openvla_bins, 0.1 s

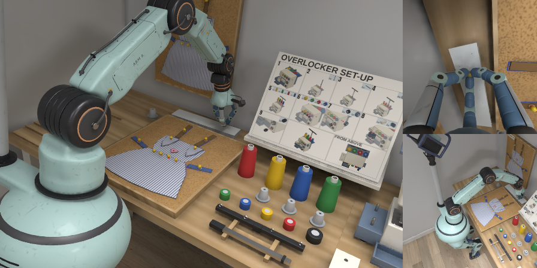R 91 -48 1401, 10 81 58, -95 25 -19, 6, tips 0 -11 146, 9 5 146, -9 5 146. Base. Camera 668, 9 -87 -49

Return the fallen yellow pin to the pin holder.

127 128 127 133 133 116 0 128 128 128 128 128 128 128 128 128 128 128 128
